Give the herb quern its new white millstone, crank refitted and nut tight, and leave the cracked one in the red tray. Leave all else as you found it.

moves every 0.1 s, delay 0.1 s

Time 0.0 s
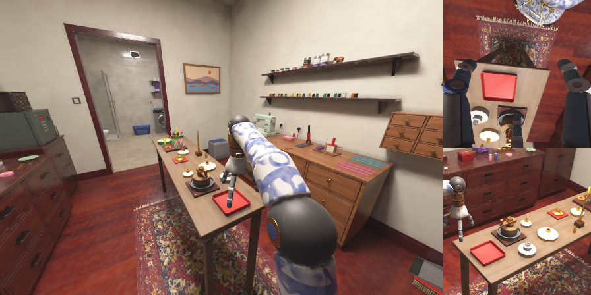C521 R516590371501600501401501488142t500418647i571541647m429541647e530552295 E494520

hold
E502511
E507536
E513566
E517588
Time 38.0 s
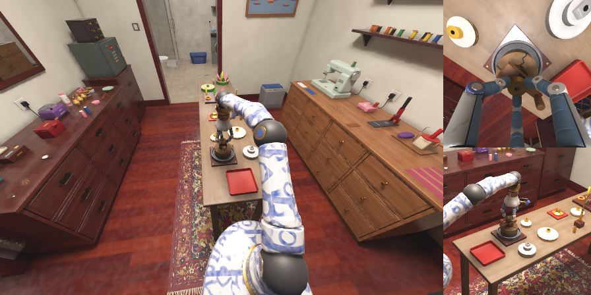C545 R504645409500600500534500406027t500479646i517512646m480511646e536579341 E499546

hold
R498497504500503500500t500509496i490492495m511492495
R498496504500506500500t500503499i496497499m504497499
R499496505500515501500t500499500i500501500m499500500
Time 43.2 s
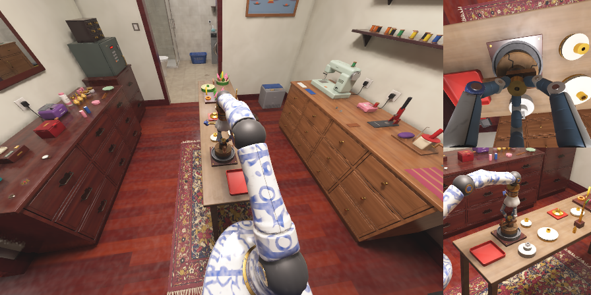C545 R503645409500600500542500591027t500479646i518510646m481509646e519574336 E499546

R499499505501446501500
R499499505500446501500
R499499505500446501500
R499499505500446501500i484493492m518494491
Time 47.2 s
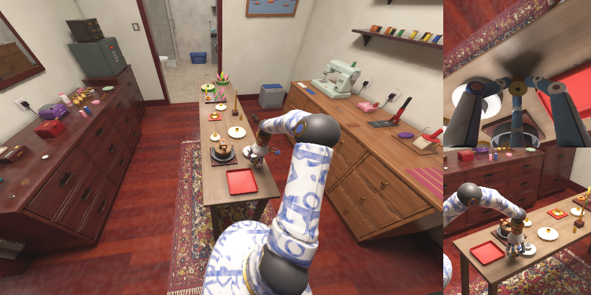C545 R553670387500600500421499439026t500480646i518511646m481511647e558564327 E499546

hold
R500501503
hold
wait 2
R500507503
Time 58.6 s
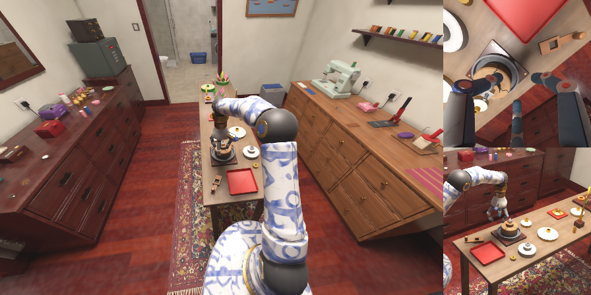C545 R501642396500600499414500448058t500463646i531519646m467519647e533564331 E499546

R506499547501467501500i501500500
R503509534501474501500
R500518520501482500500
R499524511501490500500
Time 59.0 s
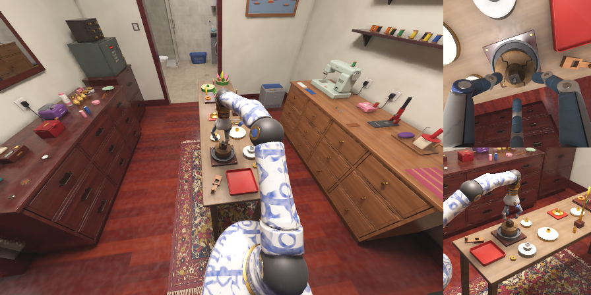C545 R503644408500600499439499421058t500463646i532519646m468518647e533575339 E499546

R499526506
R499523505
R499518504
R499510504
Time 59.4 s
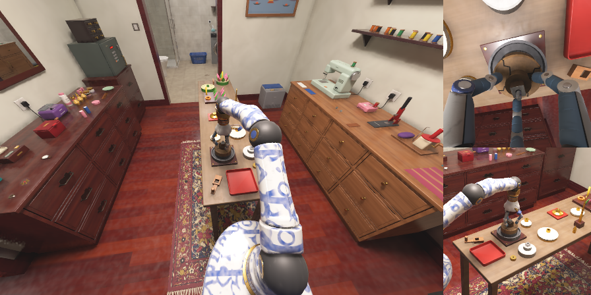C545 R503654409500600499444500417058t500463646i532519646m468518647e533579342 E499546

hold
hold
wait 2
Rt500504500i496498500m505498500
hold
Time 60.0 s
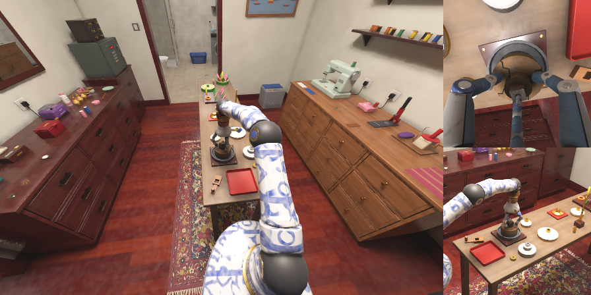C545 R503655409500600500443500418057t500464646i532518646m469518647e533580342 E499546

Rt500504500i496498500m505497500
Rt500504500i496498500m504497500
Rt500504500i496498500m504497500
Rt500504500i496498500m504497500
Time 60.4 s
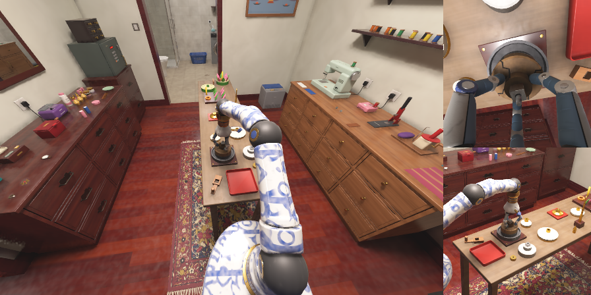C545 R503655409500600500443500418045t500469646i527516646m474515647e533580342 E499546

Rt500504500i499499500m505497500
Rt500504499i494497498m506497498
Rt500514494i481489491m520489490
Rt500524488i469482481m531482480
R499496505t500527486i465480478m534480476
R499487505t500526487m533481478
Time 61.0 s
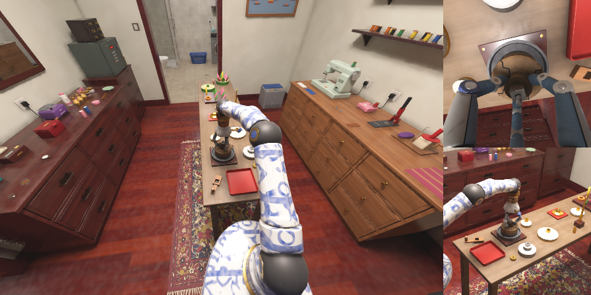C545 R503655409500600500444500417039t500473645i525515646m477513646e533580342 E499546

R499474505i466480479
R499463505t500525488m534482478
R499457506m534483478
R499452506
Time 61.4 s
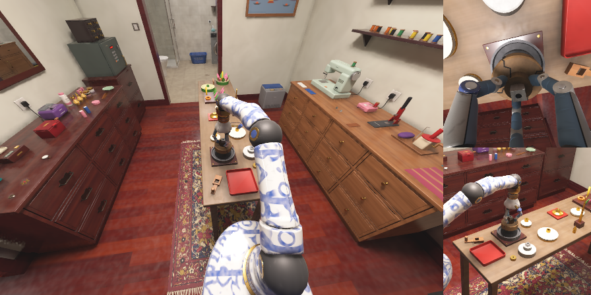C545 R503647409500600500444500417038t500474645i525515646m477512646e533578341 E499546

R501457502
R504466495
R510480482
R517493468t500524488i466478478m534484478
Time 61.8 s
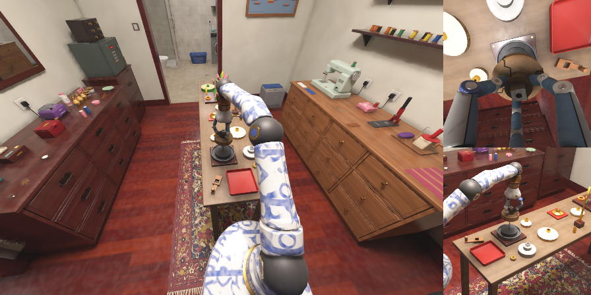C545 R505630406500600500443500418038t500474645i525516646m477512646e534569335 E499546

R522503458
R523511456
R523517456
R523521457m534485478
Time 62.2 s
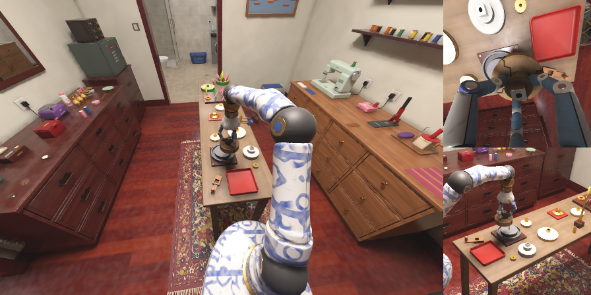C545 R513632390500600501443500418038t500474645i525515646m477512646e542556323 E499546

R522523458
R521526459
R520528463
R517530468
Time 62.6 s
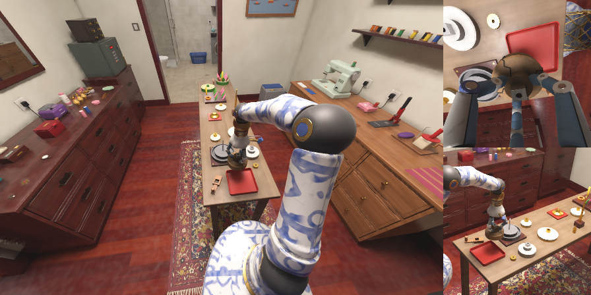C545 R523643371500600500443500418038t500474645i525515646m478512646e546547309 E499546

R513527476
R507520487
R502512496
R500504500i465478477m534486478
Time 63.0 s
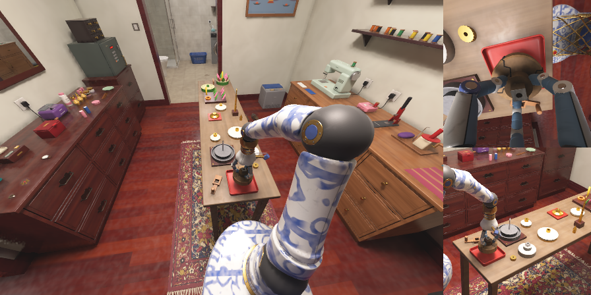C545 R528655360500600500443500418038t500474645i526515646m478512646e547545305 E499546

hold
hold
Ri466479478
hold
hold
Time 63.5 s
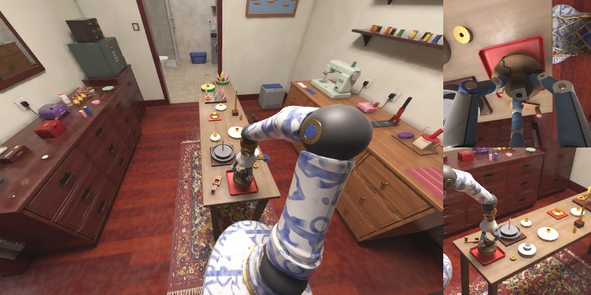C545 R529657359500600500443500418038t500474645i526515646m478513646e547546306 E499546

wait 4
R498506505
R496514506
R497519505500500500500
R499519503
